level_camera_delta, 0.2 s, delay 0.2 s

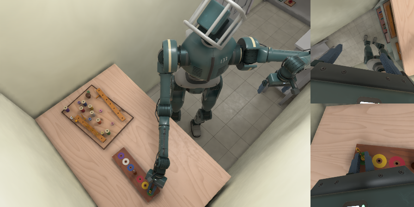R -42 1369 130, -33 72 -61, -88 0 48, 14. L 564 966 557, 0 100 0, -100 0 -3, 110. Base. Camera 1421, -1 89 45, 100 1 0

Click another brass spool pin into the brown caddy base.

R505490509500500500503 L500500500 B500500500
